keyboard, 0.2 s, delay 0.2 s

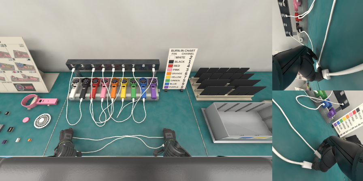R 179 697 134, 20 98 0, 0 0 100, 11, tips 13 23 90, 14 55 91, 5 37 62, -8 33 56, -18 33 50. L -419 694 135, -68 73 3, -4 0 -100, 15, tips 13 -20 91, 14 -59 92, 6 -36 63, -9 -34 56, -18 -33 50. Base. Head 0 56. Camera 695, 0 83 56, 100 0 0

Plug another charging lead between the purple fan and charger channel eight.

R> x7 thumb -1 3 0 index 0 -4 -1 L> x7 thumb 0 -2 0 index 1 3 0
